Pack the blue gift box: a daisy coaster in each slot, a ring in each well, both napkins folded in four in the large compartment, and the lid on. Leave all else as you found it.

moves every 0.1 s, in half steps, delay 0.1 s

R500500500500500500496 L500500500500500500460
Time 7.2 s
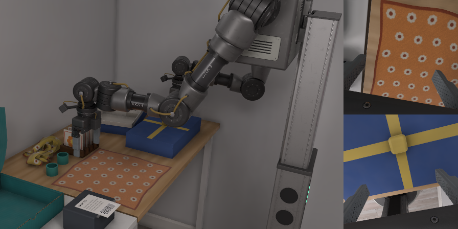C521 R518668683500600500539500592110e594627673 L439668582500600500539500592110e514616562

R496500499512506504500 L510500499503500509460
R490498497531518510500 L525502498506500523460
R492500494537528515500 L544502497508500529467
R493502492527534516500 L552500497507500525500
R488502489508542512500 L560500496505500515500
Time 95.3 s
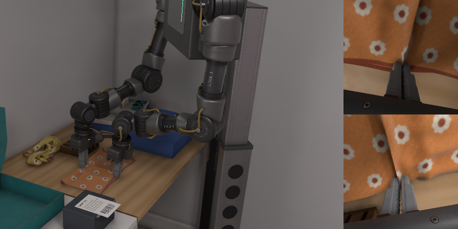C521 R430700611500600500461500408005e484623662 L464700596490599504539500592002e538628564

L500500500
hold
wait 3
R499502498
hold
hold
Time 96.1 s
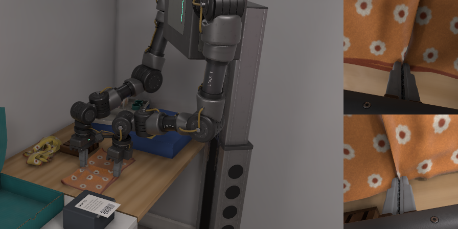C521 R430700611500600500461500408002e484623662 L463700596490599504539500592002e537628563

hold
R496466501496500518500 L500466500501500510500
R496432501492500537500e528520575 L500432500501500521500
R500412500489498542500e520516593 L502412499503500527500
R504412499487498536500 L503412501504500528500
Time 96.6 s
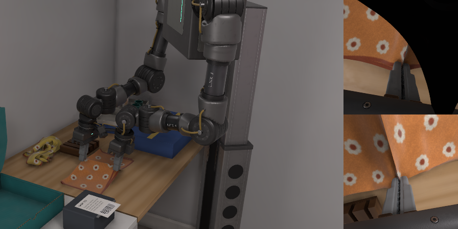C521 R429693611488599497462493408002e487625669 L463693596483598505539502592002e540628558

R502412499487498530500 L498412501505498526500
R497416499485500524500 L496414501504498524500
R489418498485500522500 L491418499504500524500
R482420496485498522500 L485422495504500522500
R466426489483502523500 L466426482497504520500
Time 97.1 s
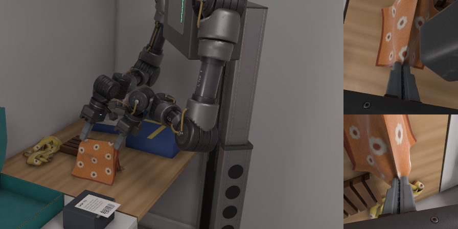C521 R429669610461591485468471410002e481624689 L462669596459591508537508593002e528625533

R449432482480510522500 L441432466486508522500
R428442476479514520500 L420442454480510522500
R419452473479514518500e454480489 L408452450478510522500
R417458470479514518500e463484479 L407458448478510522500
R419458469479516520500e460482478 L407458448479510524500
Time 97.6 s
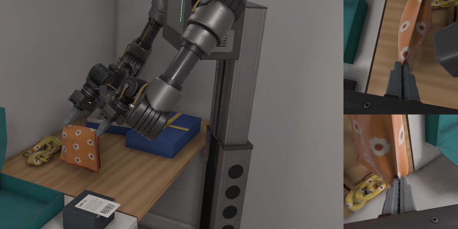C521 R413654605444579475467451420002e466618693 L444654587442582501540527588002e493607517

R415456470479516520500e458480477 L404458449477512525500
R414460473479516520500e461480473 L400460450474512528500
R412460474479516520500 L400458450473512531500e429424478
R414460473481514519500 L400456450473512531500e430420482
R441470483486510514500 L432470464482508521500
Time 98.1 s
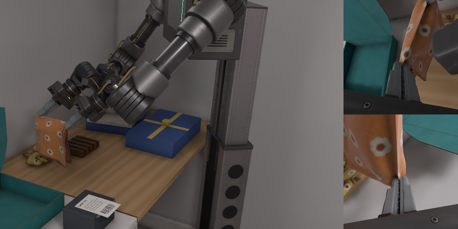C521 R392644597428563471467432435002e457614686 L420644574424565492538554575002e481594511

R478486493 L473484482
R498496501
L503498501498500501500
L501500502
hold
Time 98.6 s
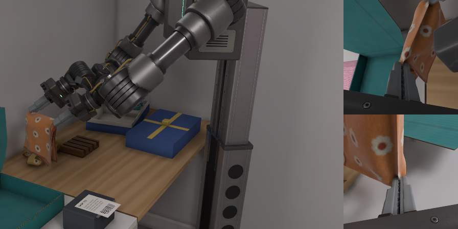C521 R387641595425558470468427439002e455612683 L414641571420559491536561571002e476588509

hold
hold
hold
hold
hold
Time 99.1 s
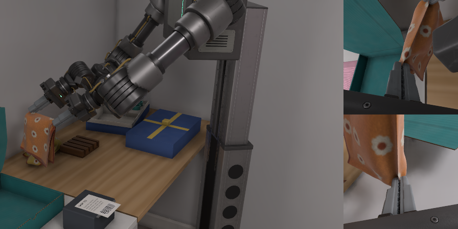C521 R387641595425558470468427439002e455612683 L414641571420559490536561571002e476588510

hold
hold
hold
hold
hold
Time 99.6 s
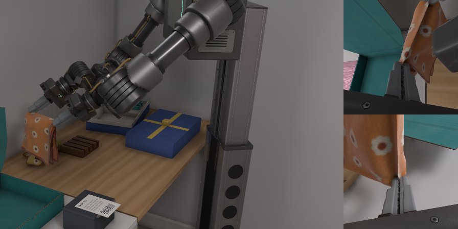C521 R386641595425558470468427439002e455612683 L414641571420559490536561571002e476588510

hold
hold
hold
hold
hold
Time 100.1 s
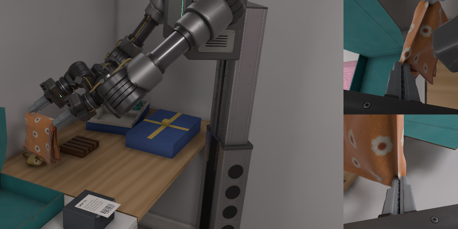C521 R386641595425558470468427439002e455612683 L414641571420559490536561571002e476588510

hold
hold
hold
hold
hold
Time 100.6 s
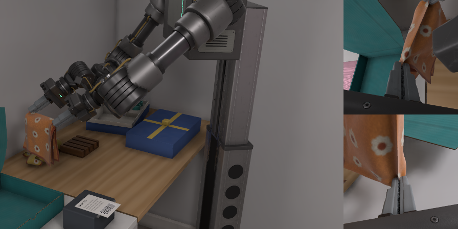C521 R386641595425558470468427439002e455612683 L414641571420559490536561571002e476588510

hold
hold
hold
hold
hold
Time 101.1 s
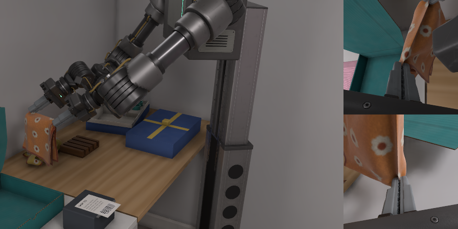C521 R386641595425558470468427439002e455612683 L414641571420559490536561571002e476588510

B500500497
B500500489
B500500479
B500500469
R500502506 B500500461
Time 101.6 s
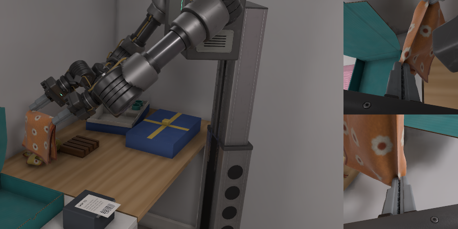C521 R386641602423558473465427441002e456612685 L412641576419559494539561569002e473588512

B500500453
R500502506 L501500502 B500500446
L501500502 B500500439
B500500433
B500500428
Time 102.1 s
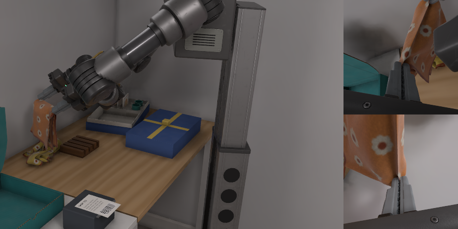C521 R385641633420558489454427449002e470612700 L405641603420559510552561560002e453588526

B500500424
B500500421
R503500503 L503498501 B500500420
R503500503 B500500419
B500500420
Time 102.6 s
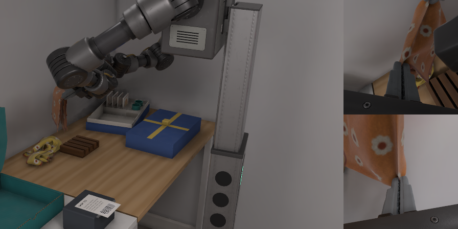C521 R395641679420558513441427464002e495612717 L406641644426559533567561542002e429588556

B500500421
B500500424
B500500428
B500500431
B500500438
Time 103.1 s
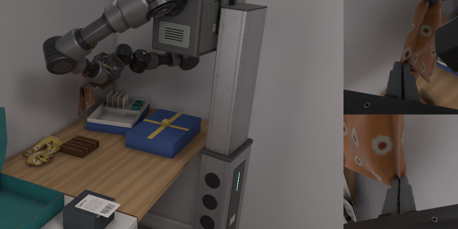C521 R417641718427558535433427483002e525613726 L418641682439559553576561521002e415588591

L499500498 B500500445
B500500452
R499500498 L499500496 B500500460
R497500499 B500500469
R497500499 B500500477
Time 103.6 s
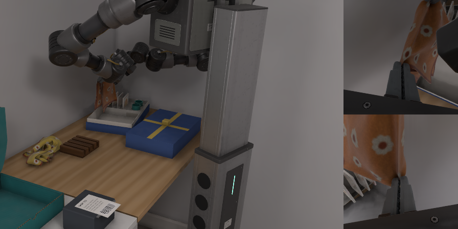C521 R437641739435559548431428495002e546613727 L431641703449559563579561506002e411588616

B500500487
R497500499 L499500496
hold
hold
hold
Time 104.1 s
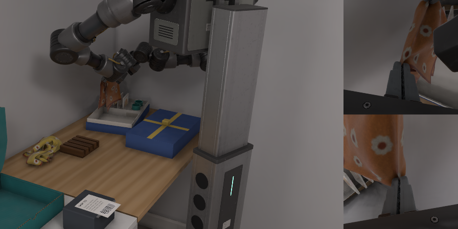C521 R441641742437559551431428498002e550612727 L433641707452559565579561504002e411588622

hold
hold
R500500500
hold
hold
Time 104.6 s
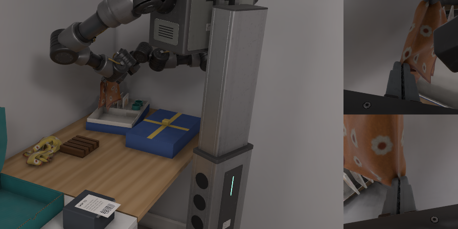C521 R441641742437559551431428498002e550612727 L433641706452559565579561504002e411588622

R492510501497500499500 L494510502497500499500
R482526502496500495500 L482526504492498496500
R473540501493498492500 L473540501490498495500
R468542501492498490500 L468544499490498495500
R468542501490498491500 L468544499490498495500
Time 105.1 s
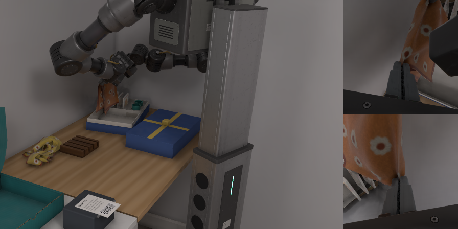C521 R437647743439563548428430500002e547613724 L430647707452563561580559502002e414596614

R469542502490498491500 L468544501489498493500
R472544504490498491500 L471544502489498493500
R473544503492500490500 L475544500489498493500
R493540498492500490500 L494540496489500493500
R523534492493500492500 L523536492493500492500
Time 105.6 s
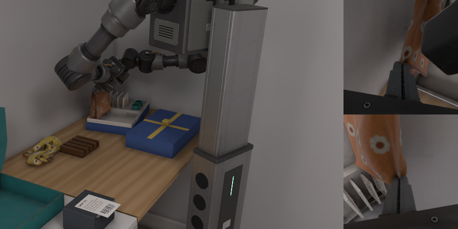C521 R429658743444571543423437504002e538613717 L422658707454571554583555498002e422606606

R547532490495500491500 L545532490495502491500
R554530492495500491500 L554528490494502489500
R554534492493500487500 L554532492491502486500
R548540492488500483500 L550540491484500484500
R545548490484500478500 L545548490480500484500
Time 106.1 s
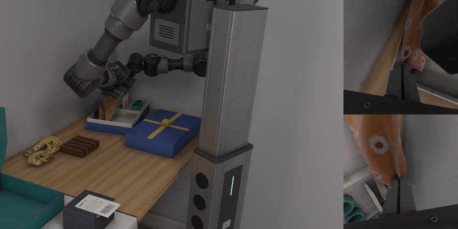C521 R441667741451578538417444507002e544616716 L433667705462579549588546493002e430612605

R544548491483502476500 L544550491479500482500
R544550491483500476500 L544550491479500482500
R546548492483500476500 L546548492479500482500
R546550492483500476500 L546548492479500482500
R544548491484500478500 L545548490477500483500
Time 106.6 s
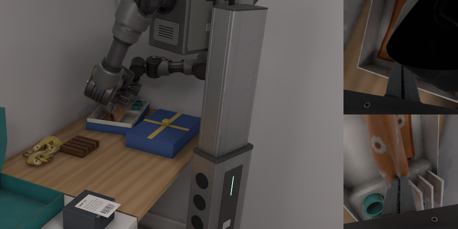C521 R452679739468591525408464514002e545618711 L445679703475591533594530486002e447620608

R544548491484500478500 L544548491477502483500
R545548490483502476500 L544546491479500482500
R545546490483502476500 L545546490479500482500
R546546492483500476500 L545546490479500482500
R533534493486500484500 L534534494483500487500
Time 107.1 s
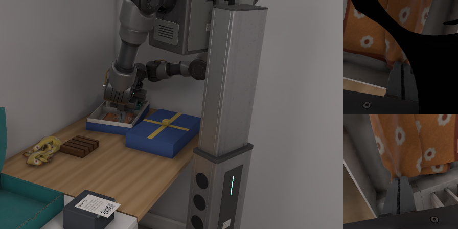C521 R463692736487598511403485519002e542618707 L456692700491598515598512482002e461622616

R516516497 L516516497
L504502499
hold
hold
hold
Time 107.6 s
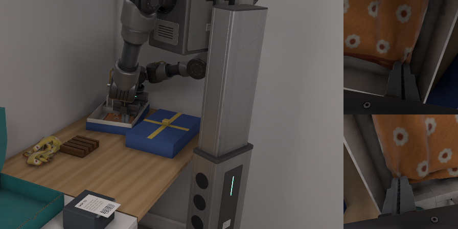C521 R467695735492599507402491519002e540618707 L459695700495599509598507481002e464621621

R501500502500500500515 L500500500500500500515
hold
hold
L500500500
R500496500502500499500 L500496500502500499500
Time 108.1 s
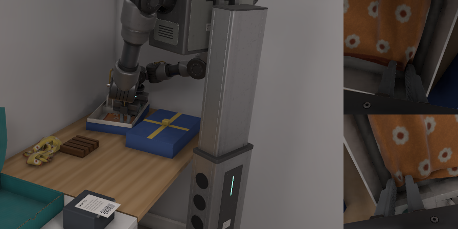C521 R467695736492599507402491519017e540618707 L459695700494599509598507481017e464621621

R502478499508500504500 L503478501510500503500
R506460500512500509500 L506460498515500507500
R509450497511500507500 L508450497515500507500
R505444496508500506500 L505444496512500504500
R491426499511500507500 L488428502508500506500
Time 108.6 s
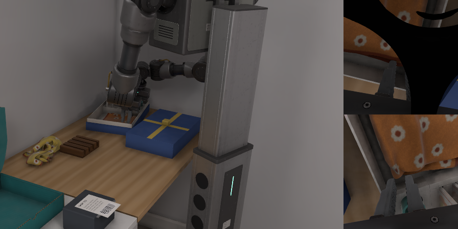C521 R468687735488598514403485518017e546620706 L460687700491598518598512482017e464623615

R483414500512502511540 L470424504505496509515
R490426491509514526540 L459448504502476506500
R504446482506524540540e578522485 L455480499498458501500
R513458476505528551539e602520496 L454496497497448499500
R514460474502524554500e606512505 L456502496500448500500
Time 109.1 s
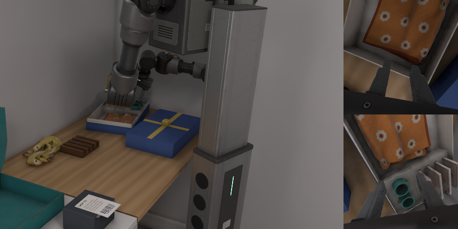C521 R466669733469592524411463527058e556623704 L452675700484597518599516502032e464624613

R516462473489520555500e598514476 L454506497504450501500
R514462474478518552500e577516435 L453506498507452502500
R514460474468518547500e550516413 L452504496511452500500
R514458474461516541500 L454506495512452498500
R517460475456516537500 L454506495511452496500
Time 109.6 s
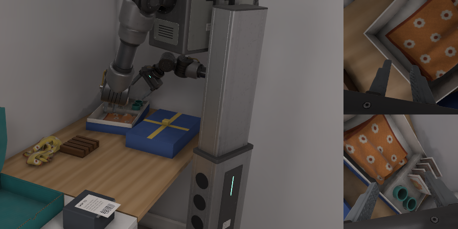C521 R470659726436574520441436549075e577627694 L440676699477596515588514545032e458622614

R517460477451516530500 L454506497511452496500
R517460477448516527500 L455506499511452494500
R517460475445514524500 L454506497510452492500
R518458473445514524500 L454504497507452491500
R519454474447514523500 L454504495504450492500
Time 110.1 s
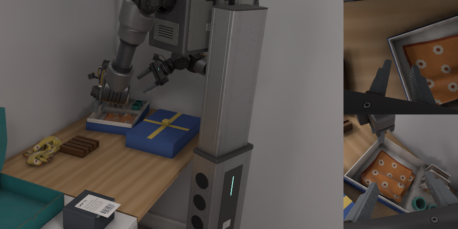C521 R474648720420560501465453581075e580628687 L428677698477596513562504578032e457622615

R519454474446514521500 L453504498502450495500
R519456474443514520500 L452506496500450494500
R519456474445514519500 L453506498497452486500
R516460480451514517500 L459504497497456480500
R511474488470508511500 L476502498497472486500
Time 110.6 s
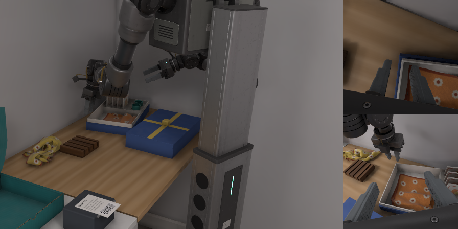C521 R479636714410542488483491598075e586627686 L416679698482598504523500597032e456619623

hold
R499498498498500501500
hold
hold
B500500503
B500500513
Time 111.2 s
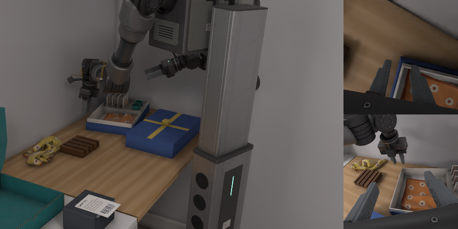C521 R480634712408538487486500599075e588627685 L414679697486599502515500599032e456617627

B500500527
L497500497 B500500540
R497500497 B500500550
B500500559
B500500567
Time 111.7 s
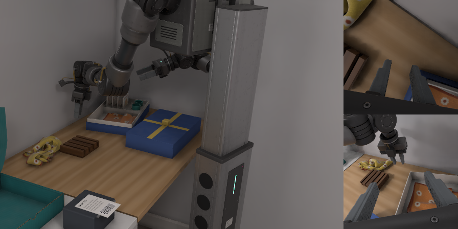C521 R470634705410538476475500597075e581627690 L407679683486599500504501600032e456617617

L501500497 B500500572
B500500575
R499500498 B500500575
B500500572
B500500568
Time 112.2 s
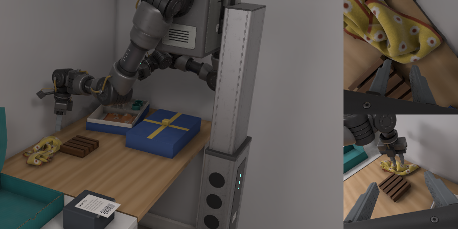C521 R450634683420538453450500586075e561627698 L395679644486599496477500597032e460617594

B500500561
L501498502 B500500552
B500500542
B500500530
R501500504 L501500502 B500500517
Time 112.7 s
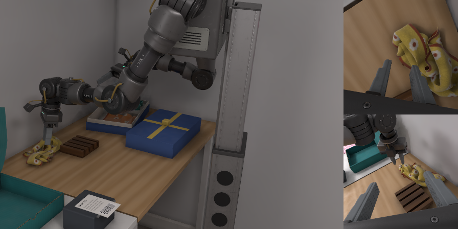C521 R439634662432538437432500573075e544627700 L394679612488599494456500590032e468617578

L499500504
hold
hold
hold
hold
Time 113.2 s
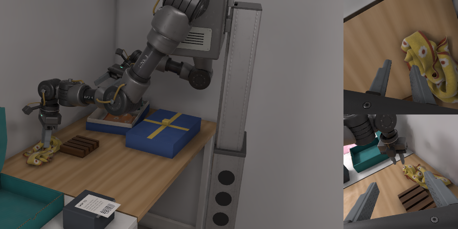C521 R438634660434538435430500571075e542627701 L394679609488599493454500589032e469617576

L496518495
L491536493
L488546491
L487546492
L488546491
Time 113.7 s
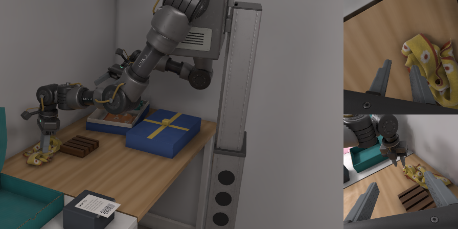C521 R438634660434538435430500571075e542627701 L393685607488599493454501589032e468616577

L488546491
L486544490
L488544491
L492536496
L497528499503500501489
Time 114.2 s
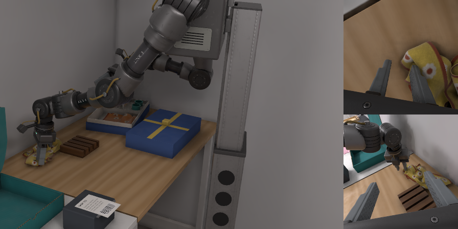C521 R438634660434538435430500571075e542627701 L389697605488599493454501589032e461611581

L500514500
L501506497500500500500
L503506497
L503506497499500498489
hold
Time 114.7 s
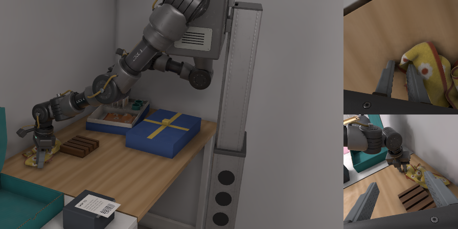C521 R438634660434538435430500571075e542627701 L389700605487599494454499589021e459609582

L502506495497500499495
L504506494497500499495
hold
hold
hold
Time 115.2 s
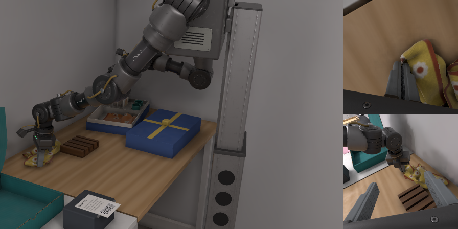C521 R438634660434538435430500571075e542627701 L389700605487599494454499589002e459609582

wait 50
L503502497
L503492497497502499500
L505462502497514503500
L510430511496528508500
L517406517499538515500
